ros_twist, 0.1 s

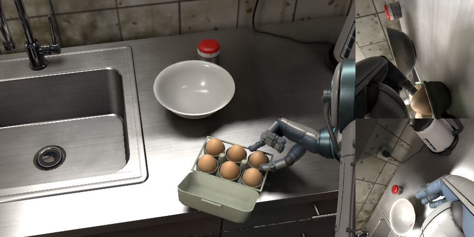R 459 47 409, 48 84 -23, 58 -51 -64, 93, tips 15 -10 122, 21 103 119, 4 105 123, -13 105 119, -28 101 98. L 499 187 50, -12 87 -48, -99 -16 -5, 18, tips 14 -20 122, 15 -74 123, 7 -33 70, -8 -28 65, -17 -31 57. Camera -69 433 802, 68 -9 -72, -15 -99 -3

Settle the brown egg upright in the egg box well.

right_twist: {linear: {x: 0.000, y: 0.000, z: 0.000}, angular: {x: 0.00, y: 0.00, z: 0.00}}
right_gripper: {position: 0.093}
right_thumb: {thumb_x: 0.000, thumb_y: 0.000, thumb_z: 0.000}
right_index: {index_x: 0.000, index_y: 0.000, index_z: 0.000}
right_middle: {middle_x: 0.000, middle_y: 0.000, middle_z: 0.000}
right_ring: {ring_x: 0.000, ring_y: 0.000, ring_z: 0.000}
right_little: {little_x: 0.000, little_y: 0.000, little_z: 0.000}
left_twist: {linear: {x: 0.000, y: 0.000, z: 0.000}, angular: {x: -0.44, y: 0.00, z: 0.46}}
left_gripper: {position: 0.019}
left_thumb: {thumb_x: 0.000, thumb_y: -0.010, thumb_z: 0.000}
left_index: {index_x: 0.000, index_y: 0.000, index_z: 0.000}
left_middle: {middle_x: 0.000, middle_y: 0.000, middle_z: 0.051}
left_ring: {ring_x: -0.010, ring_y: -0.020, ring_z: 0.052}
left_little: {little_x: -0.011, little_y: 0.000, little_z: 0.071}
